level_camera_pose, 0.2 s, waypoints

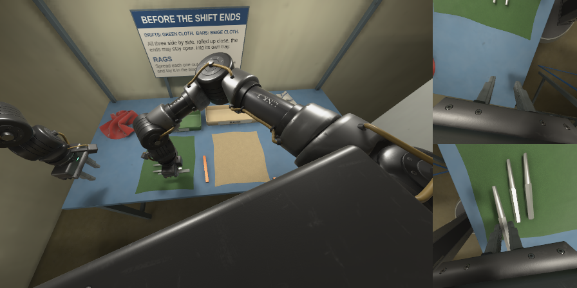R -180 607 243, 0 100 0, -12 0 99, 15. L -475 527 209, 0 100 0, 10 0 -100, 40. Base. Head -23 57. Camera 668, 0 84 54, 100 0 0
R455652311500600500488500599015 L381632302500600500510500400040 B500500500 E500500

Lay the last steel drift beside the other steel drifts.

R449654310500600500490500599008 E501500
